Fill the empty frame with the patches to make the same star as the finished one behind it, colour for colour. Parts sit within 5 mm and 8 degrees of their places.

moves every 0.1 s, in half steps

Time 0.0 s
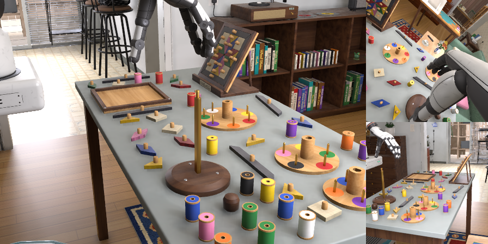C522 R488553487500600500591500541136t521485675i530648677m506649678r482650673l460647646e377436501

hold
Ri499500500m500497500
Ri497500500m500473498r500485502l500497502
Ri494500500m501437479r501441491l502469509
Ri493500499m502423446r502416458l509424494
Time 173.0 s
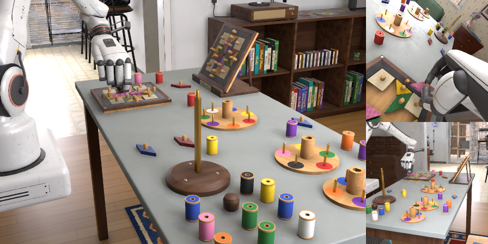C522 R444608585503600495548494412000t525550654i526578657m509564588r485560580l469559573e402496524

R471502587504510502500
R476502574502508501500
R483504552502506501500
R491512533
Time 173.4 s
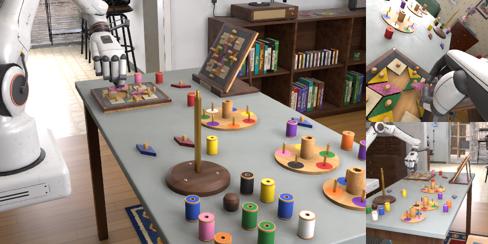C522 R439609600502600494543494410000t525550654i526578657m509564588r485560580l469559573e402506536

R494518515
R498522504
R500516500
hold
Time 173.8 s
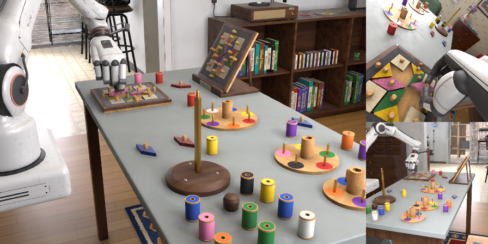C522 R439613601502600495543495410000t525550654i526578657m509564588r485560580l469559573e402508538

R499500497
hold
hold
R501500498
R501504498
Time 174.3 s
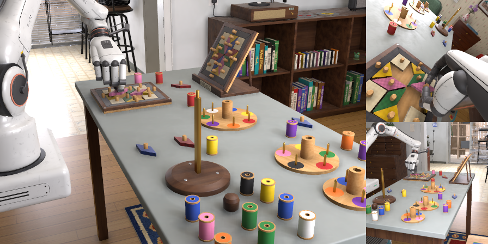C522 R438613601502600495543495410000t525550654i526578657m509564588r485560580l469559573e402508538

R500508500
R500508500
R501506498
R499506497
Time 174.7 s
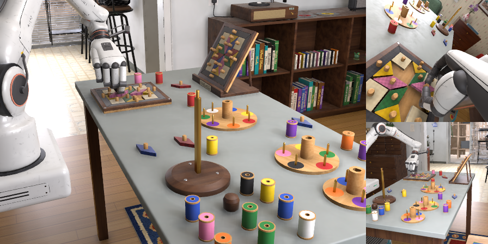C522 R439615601502600495543495410000t525550654i526578657m509564588r485560580l469559573e402509539

R499506497
R499506497
R501506498
R502506496
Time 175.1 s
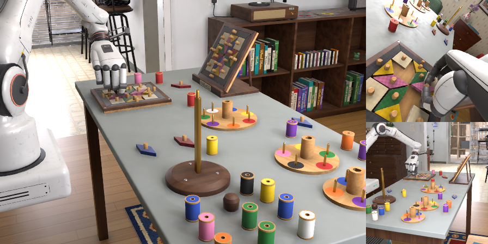C522 R439617601502600495543495410000t525550654i526578657m509564588r485560580l469559573e402510540

R502506496
R500506496
R499504497
hold
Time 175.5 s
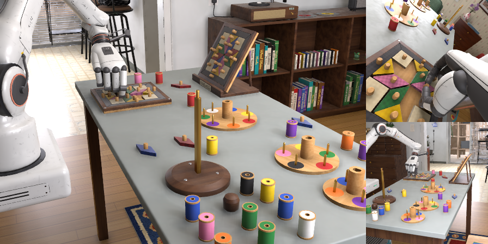C522 R439618601502600495543495410000t525550654i526578657m509564588r485560580l469559573e402510540

hold
hold
hold
Rt500503499i500497499
R501496498t499500500i500499500
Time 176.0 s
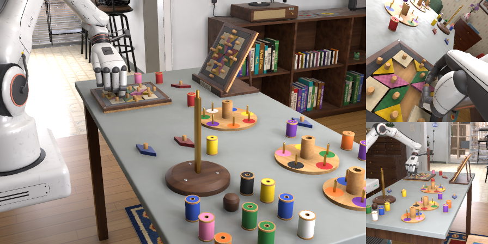C522 R439618601502600495543495410000t525550654i526578657m509564588r485560580l469559573e402510540

Rt500499500i500501500
Rt500498500i500502500
Rt501498499i500502499
R499494497t501497499i500503499
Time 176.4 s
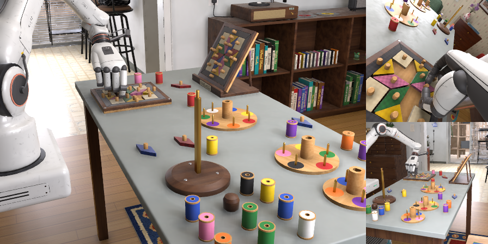C522 R439618601502600495543495410003t524548654i526580657m509564588r485560580l469559573e402510540

R499480497t500492500i499510499m500498506r500500504l501498503
R500464496t500494501i499510500m500497510r500498505l500498504
R503456486t500497501m500498512r501496506l501497508
R507458473m500500509r500498508l501499504
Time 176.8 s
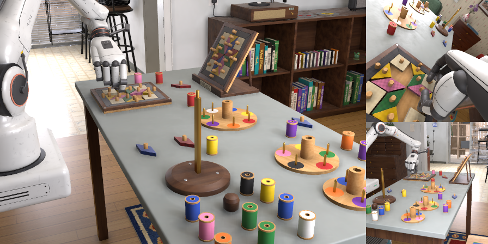C522 R439612600502600496543495410013t525542654i525590656m509561598r486558585l469557577e402507537

R513472451500498500500t500501500m500501507
R520490430r500501505l501500502
R527498414500498500500r500500503
R529498404r500500503l500500502
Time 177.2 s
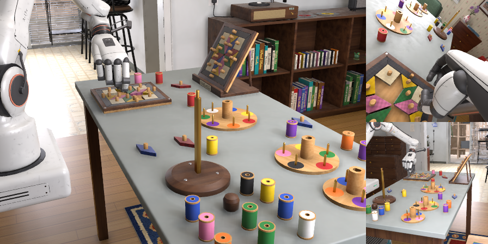C522 R443608587502600496544496410013t525542654i525591656m509562605r486557592l470556581e402498526

R529496397498498499500m500500501l500500503
R532498396498496499500
R531498398
R529498397498498499500l501499501
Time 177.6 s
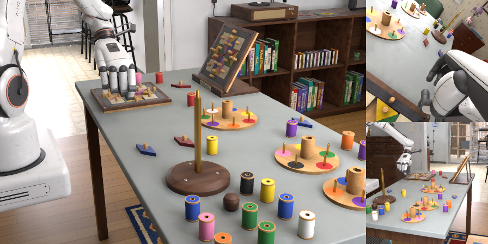C522 R450608565502600497546497411013t525542654i525591656m509562605r486557594l469556584e402489511

R531498398496498498500
R531498398496498498500
R531498398498498499500
R529498397498498499500
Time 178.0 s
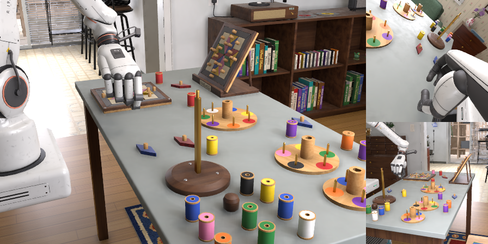C522 R457608543502600497548497413013t525542654i525591656m509562605r486557594l470555584e400484496

R531498398496498498500
R531498398496496498500
R531498398
R531498398497498497500
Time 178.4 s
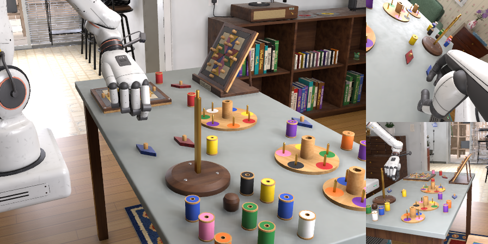C522 R463608522501600497551497414013t525542654i525591656m509562605r486557594l470555584e395481482

R529498404497498497500
R526500409
R524510426496498498500
R517522447
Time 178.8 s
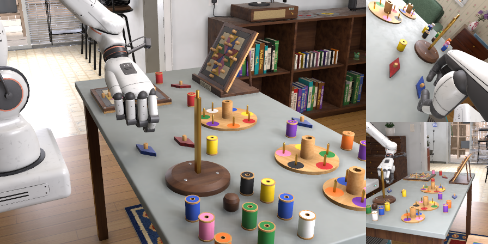C522 R469609503502600497552497415013t525542654i525591656m509562605r486557594l470555584e389481474

R510526470
R503524486
R502512496499500497500
R501504498
